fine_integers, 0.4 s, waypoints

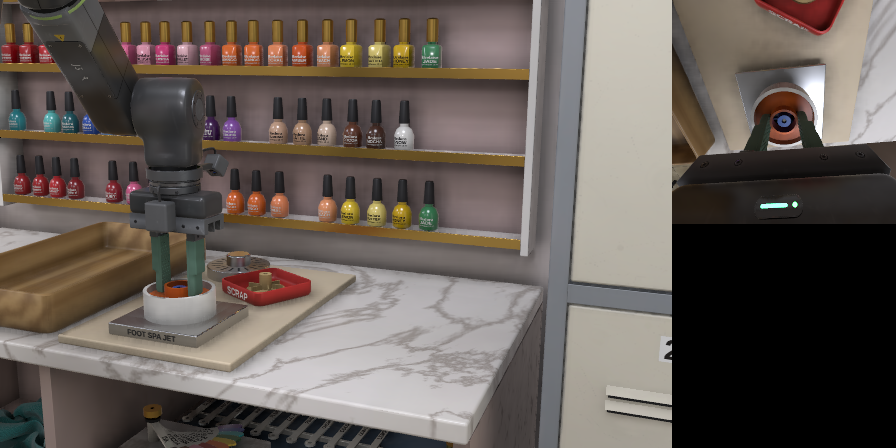R 517 134 68, 0 0 -100, 18 -98 0, 37. Base. Camera -202 -587 367, 81 54 -22, 55 -83 0
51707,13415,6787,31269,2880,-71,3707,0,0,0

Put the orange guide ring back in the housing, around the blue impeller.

51685,13425,6724,31271,2878,-71,5196,-7,-4,0
